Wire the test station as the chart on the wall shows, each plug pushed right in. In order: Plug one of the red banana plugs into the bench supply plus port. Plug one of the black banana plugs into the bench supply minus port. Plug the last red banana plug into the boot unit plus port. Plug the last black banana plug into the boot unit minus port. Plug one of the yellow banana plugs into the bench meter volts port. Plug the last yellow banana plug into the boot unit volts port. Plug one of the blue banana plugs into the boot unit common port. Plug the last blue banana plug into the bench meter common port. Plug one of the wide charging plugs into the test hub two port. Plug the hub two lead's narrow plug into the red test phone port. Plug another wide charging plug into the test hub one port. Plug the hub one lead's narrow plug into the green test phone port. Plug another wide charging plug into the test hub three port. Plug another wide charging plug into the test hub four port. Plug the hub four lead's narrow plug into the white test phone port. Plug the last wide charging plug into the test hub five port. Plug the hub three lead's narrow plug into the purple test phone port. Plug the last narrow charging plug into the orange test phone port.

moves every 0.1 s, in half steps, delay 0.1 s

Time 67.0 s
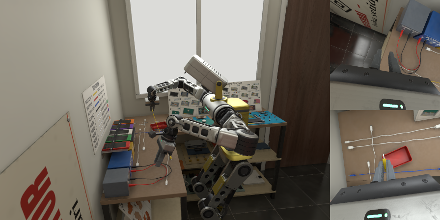C520 R465636644490588546598500520009e530587660 L484633445458590491478500597021e571594417

R458440506501466502500
R472460477500462500500e500482494
R487482450502462499500e500482494
R501500427502462501500
R510512414500462500500
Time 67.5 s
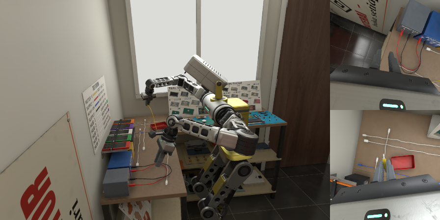C520 R458625640476587542586500550009e530583658 L484633445458590491478500597021e571594417

R518522405498464499500
R522528398498464499500
R526532397500466500500e480494481
R527532398500468500500e474490474
R527532398500468500500e470490469
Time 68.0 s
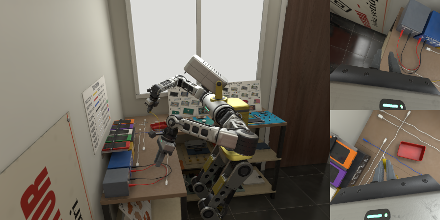C520 R463632613463587532565500576009e526582655 L484633445458590491478500597021e571594417

R526532397498468499500
R524534397498468499500
R522534398500468500500
R522536398500468500500e456498444
R520538396500468500500e457500440
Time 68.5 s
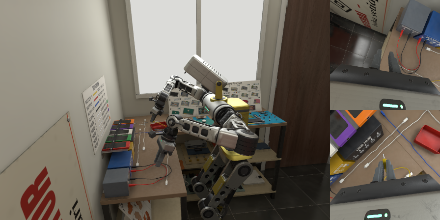C520 R470641586456587520540500592009e516581645 L484633445458590491478500597021e571594417

R516540397500468500500e458506435
R510540399498470501500e461510430
R504542399498470499500
R496544401500472500500
R481550406500474500500
